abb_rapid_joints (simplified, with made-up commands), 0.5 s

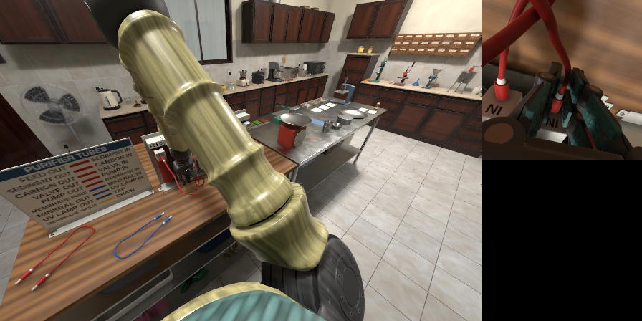R joints 136 2 -19 113 58 -13 -53, 725 -407 76, 29 -8 -95, 27 96 0, 13. Torso joints 654. Base. Head -54 36. Camera 101 -70 675, 48 -65 -59, -80 -59 0
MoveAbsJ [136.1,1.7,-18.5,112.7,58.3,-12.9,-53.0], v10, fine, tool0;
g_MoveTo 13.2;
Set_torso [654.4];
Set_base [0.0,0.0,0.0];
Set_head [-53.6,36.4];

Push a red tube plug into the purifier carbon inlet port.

MoveAbsJ [136.3,2.2,-18.1,112.9,58.4,-11.8,-53.3], v10, fine, tool0;
g_MoveTo 0.4;
Set_base [0.2,0.0,0.0];
